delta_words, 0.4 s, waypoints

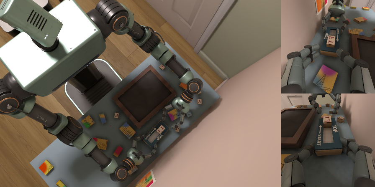R 42 1335 -36, 62 47 63, 71 -1 -70, 59, tips 0 -38 145, 12 37 146, -12 39 147. L 147 1298 70, -49 52 -70, -81 2 59, 44, tips 0 31 146, 12 -31 146, -12 -31 147. Base. Camera 1361, 0 99 17, 100 0 0

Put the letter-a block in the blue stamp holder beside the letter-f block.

R left 1 down 2 tipaway 0 close 15t500525494i500481496m500478496 L right 27 up 8 away 17 tipaway 1 ccw 18 tipright 3 close 14t500493499i500506500m500506499 B500500500
